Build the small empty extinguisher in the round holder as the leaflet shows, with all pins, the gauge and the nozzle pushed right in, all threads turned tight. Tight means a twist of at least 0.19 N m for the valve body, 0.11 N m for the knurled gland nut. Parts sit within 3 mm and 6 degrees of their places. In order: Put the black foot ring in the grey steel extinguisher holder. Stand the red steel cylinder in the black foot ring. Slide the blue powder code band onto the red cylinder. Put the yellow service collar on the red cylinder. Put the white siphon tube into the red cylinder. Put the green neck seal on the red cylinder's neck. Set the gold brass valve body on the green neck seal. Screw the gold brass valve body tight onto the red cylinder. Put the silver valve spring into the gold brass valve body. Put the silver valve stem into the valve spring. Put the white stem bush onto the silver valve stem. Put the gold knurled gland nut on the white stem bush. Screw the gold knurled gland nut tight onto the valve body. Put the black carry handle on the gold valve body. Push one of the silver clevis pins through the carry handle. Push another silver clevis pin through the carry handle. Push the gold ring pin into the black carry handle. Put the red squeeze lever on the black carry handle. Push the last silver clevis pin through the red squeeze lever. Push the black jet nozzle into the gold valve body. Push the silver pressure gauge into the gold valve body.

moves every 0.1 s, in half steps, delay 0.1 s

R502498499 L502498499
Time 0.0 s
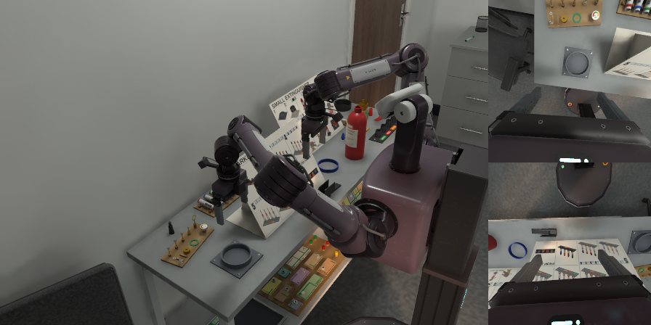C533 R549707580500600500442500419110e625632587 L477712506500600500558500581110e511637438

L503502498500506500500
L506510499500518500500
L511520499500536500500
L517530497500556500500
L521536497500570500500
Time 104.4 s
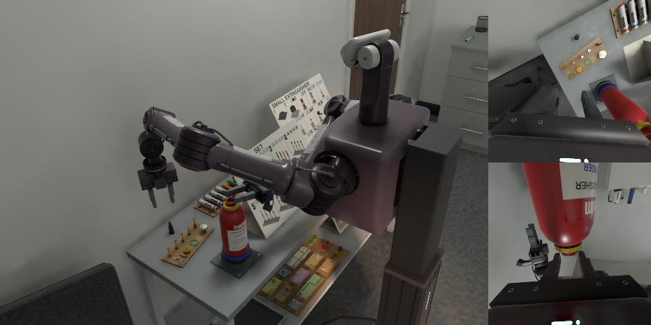C533 R476706518421483441560502420034e576683607 L423714521501600500593499536046e466628462

R551514545538508518500e544472526 L533590530
R557518553557512528500e565478525 L534594531501500502500
R560522558569514532500e584484523 L534596531
R560524562577514535500e593486519 L534596531e492568534
R560524562580512535500e596486512 L531596531
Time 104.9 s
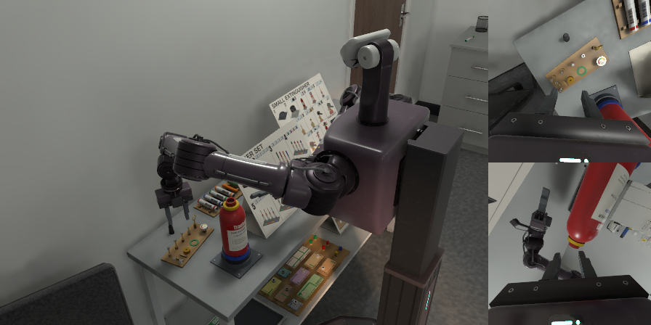C533 R492712534417494444542559431034e597676615 L431743531500600500593500536046e462643469

R559524561581510534500e595482506 L529594527
R559524561582508532500e594476500 L525576525
R559526561584506531500e590476493 L521558518
R559526561584502531500e589478487 L512534509
R559526561585500528500 L506514503
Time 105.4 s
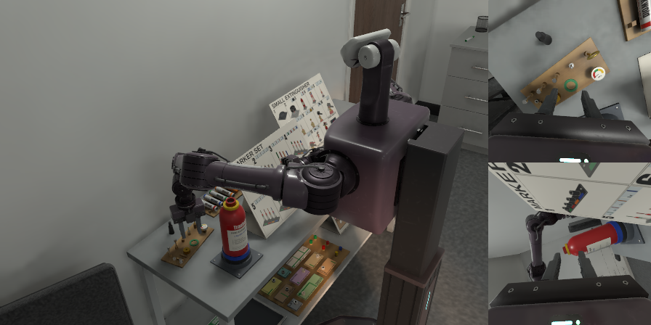C533 R508720552413508451512599494034e624670614 L437762537500600500593500536046e463655477

R559524561585498528500
R559524561586494527500
R559524561585492525500 L501500497
R558524562584490523500
R559526561585488521500
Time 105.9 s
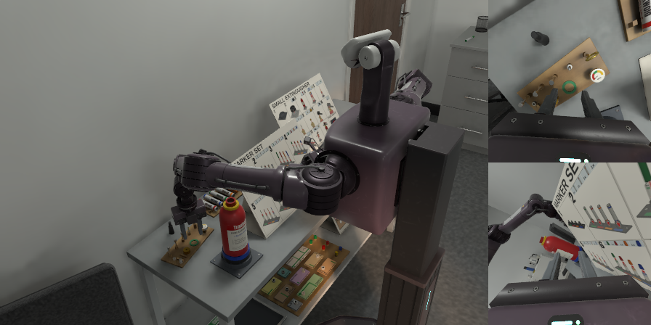C533 R524727570412522458486572568034e645662606 L437762538500600500593500536046e463655478

R559524561585486521500
R557522560582482518500
R551522554575482515500
R538516538557486511500
R524510523536492507500
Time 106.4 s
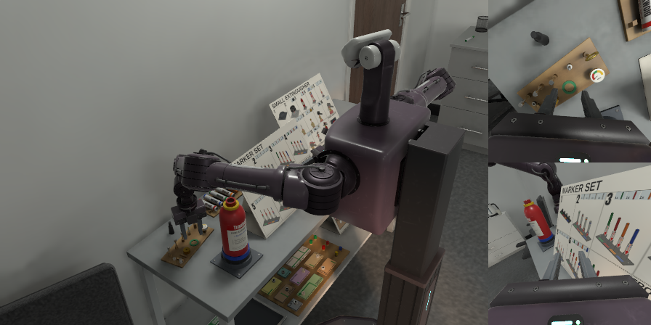C533 R538733585412533465466508594034e657658597 L437762538500600500593500536046e463655478

R512504509518496504500
R504500502
hold
hold
hold
hold
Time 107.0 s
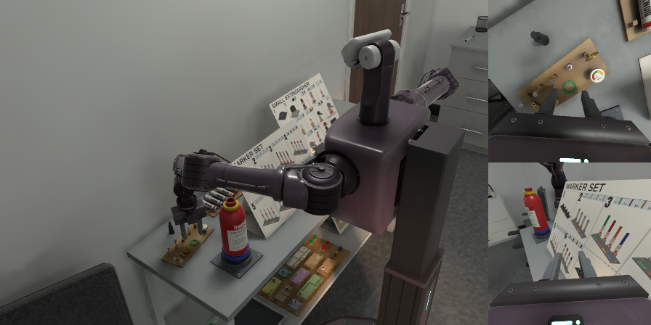C533 R539734587412535466464500593034e658658596 L437762538500600500593500536046e463655478

R497498495 L500498496
hold
L498498497
R500498496
hold
R501498497
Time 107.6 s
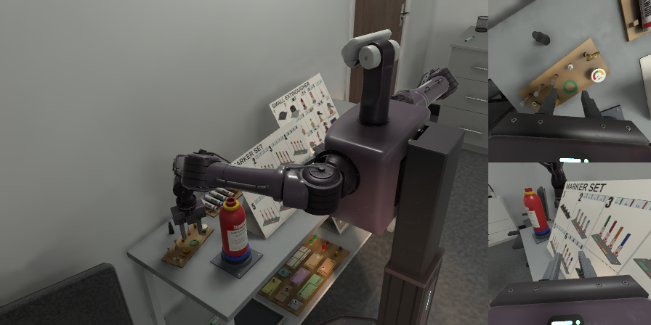C533 R539733587412535466464500593034e658658596 L437762538500600500593500536046e463655478

L501502497
L503508498
L503516498
L501526497
L501530497
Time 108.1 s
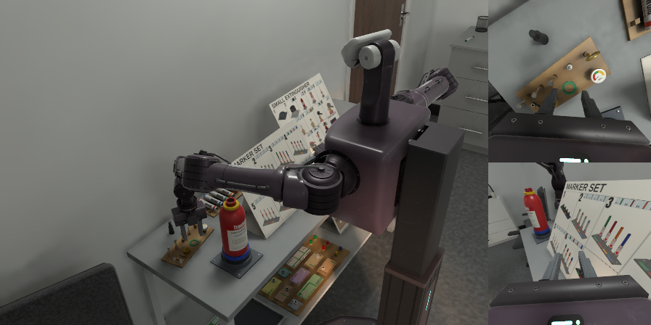C533 R539733587412535466464500593034e658658596 L437764538500600500593500536046e463657478

L501526497
L501518497501502502500
L501510497
L501504497
hold
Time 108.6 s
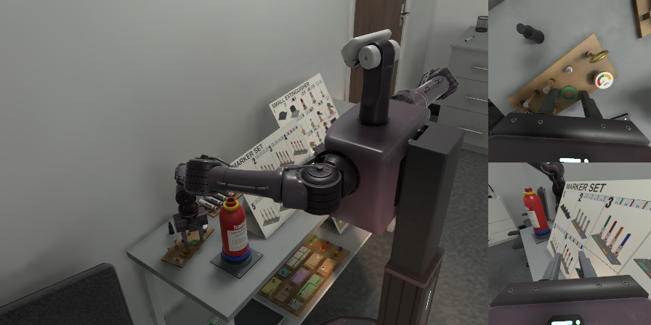C533 R539733587412535466464500593034e658658596 L437771538500600500594500535046e464661480

hold
hold
L501500497500500500482
hold
hold
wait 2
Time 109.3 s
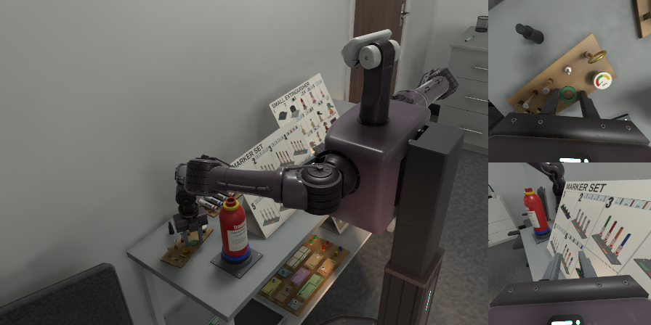C533 R539733587412535466464500593034e658658596 L437771538500600500594500535033e464661480

hold
L501498497
L501492497500500500494
L501484497
L501466497
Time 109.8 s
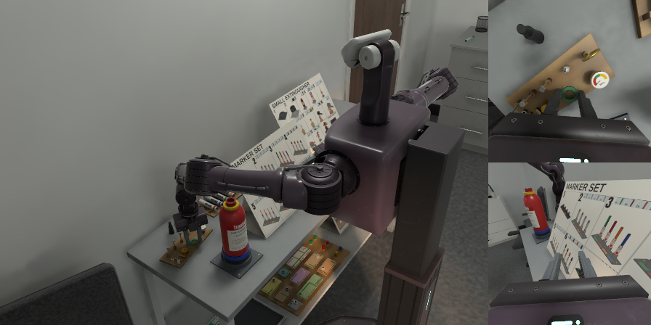C533 R539734587412535466464500593034e658658596 L437769538500600500594500535033e463660479

L501448497
L502428496
L503416494e496448481
L509406488e498444476
L515402482e498446469
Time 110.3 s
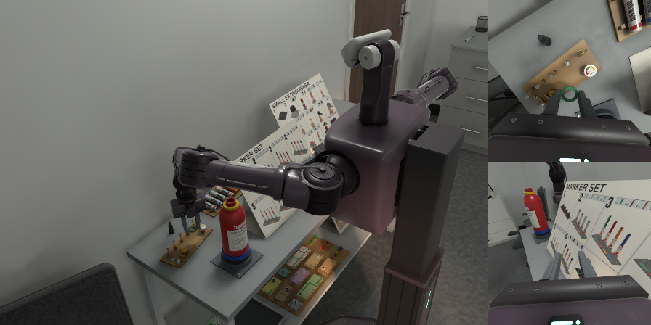C533 R539734587412534466464500593034e658658596 L438749537499600500594501535033e462648473

L526402476e500448463
L534402471e502450460
L542406469e505454456
L550408467e510448457
L558414465e517442461
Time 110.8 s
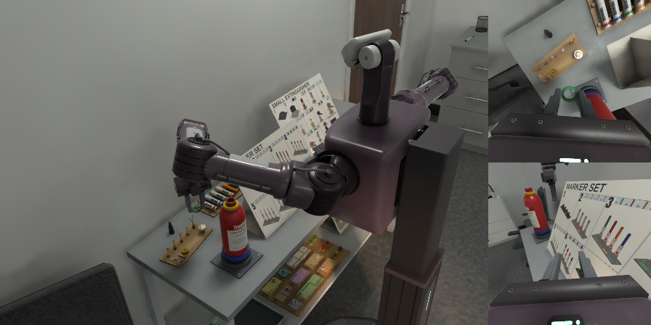C533 R539733587412535466464500593034e658658596 L448723530499600500594501535033e463633460

L563420465e524434461
L570428461e523446459
L575436458e525452458
L573458459e521466463
L569480463e511484471
